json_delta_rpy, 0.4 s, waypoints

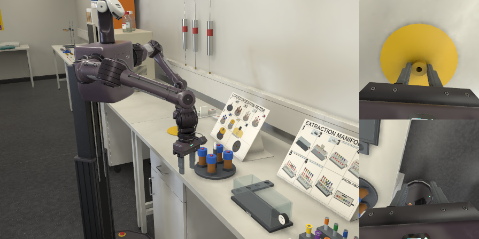R 556 -304 171, 0 0 -100, -37 -93 0, 53. L 231 517 20, 0 0 -100, -26 -97 0, 35. Base. Camera 981 -1512 810, -33 89 -32, 94 34 -2

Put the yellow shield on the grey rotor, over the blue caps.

{"right": {"position": {"x": 0.2, "y": 0.1, "z": -0.1}}, "left": {"position": {"x": 17.2, "y": -22.5, "z": 26.6}, "grip": 0.00}}
